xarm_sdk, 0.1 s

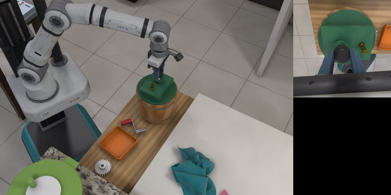R 460 424 266, -1 0 -100, 47 -88 0, 30. Camera 1208 -97 1306, -51 31 -80, 55 84 -2
arm.set_servo_cartesian([460.5, 424.3, 266.2, 180.0, 0.6, 28.1])
arm.set_gripper_position(235)

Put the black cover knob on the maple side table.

arm.set_servo_cartesian([492.9, 393.9, 285.9, 180.3, 0.2, 25.6])
arm.set_gripper_position(4)
